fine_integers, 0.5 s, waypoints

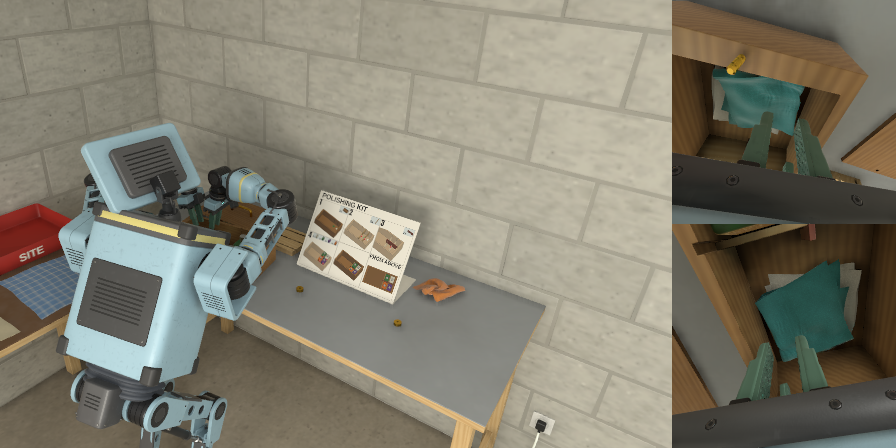R 484 72 122, -1 18 -98, -100 2 1, 25. L 482 145 119, 0 -24 -97, 100 -1 0, 25. Base. Camera -1063 -974 1137, 83 29 -48, 36 -93 6
48428,7196,12249,-21126,21481,2039,2548,48154,14483,11883,20992,20856,-2554,2464,0,0,0

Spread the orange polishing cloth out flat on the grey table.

46493,7213,18981,-21073,21430,2029,3847,46201,14517,18735,21007,20852,-2555,3763,1,-18,0
